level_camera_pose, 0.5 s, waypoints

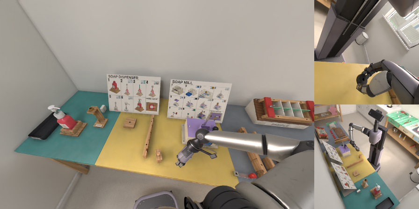R 138 626 171, 0 100 0, -85 0 -53, 21, tips 12 22 104, 20 56 105, 5 55 105, -8 35 47. Base. Head -12 46. Camera 681, 0 72 70, 100 0 0
R534656293500600500415500447021t500500500i500500500m500500500r500500500 B500500500 E500500

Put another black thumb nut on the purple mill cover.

R535644298500600501401500484006t501514496i499494498m500492497r500501499
